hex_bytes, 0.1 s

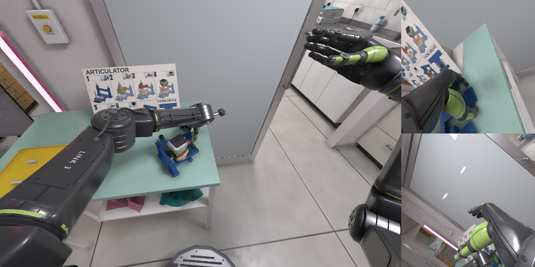R 256 107 353, -98 -10 16, 17 -12 98, 96, tips 15 -12 123, 21 106 124, 4 106 125, -13 107 122, -28 104 102. L -50 553 521, -12 99 -6, 49 0 -87, 39, tips 15 -9 124, 15 -84 125, 6 -44 74, -10 -40 66, -21 -39 60. Base. Camera 568, 0 73 69, 100 0 0

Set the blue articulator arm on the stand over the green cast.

8008008008008008000008008008008008008008008008008008008008008008008008007F4800800800C52800800800800800800800800800800800800800800800800800800
